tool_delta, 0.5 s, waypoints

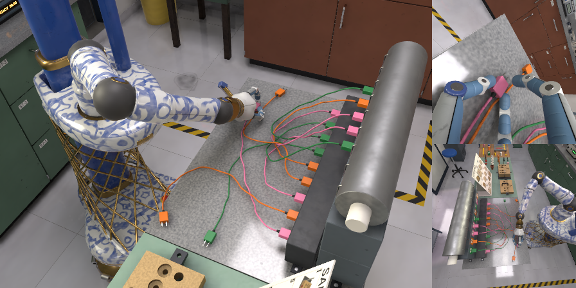R 73 933 1047, 43 56 71, 89 -41 -22, 28, tips 0 -23 146, 20 12 146, -17 11 146. Base. Camera 1754, -4 73 68, 100 6 0

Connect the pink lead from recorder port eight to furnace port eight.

R499500501500500500493t500504500i492495499m502498500 B500500500
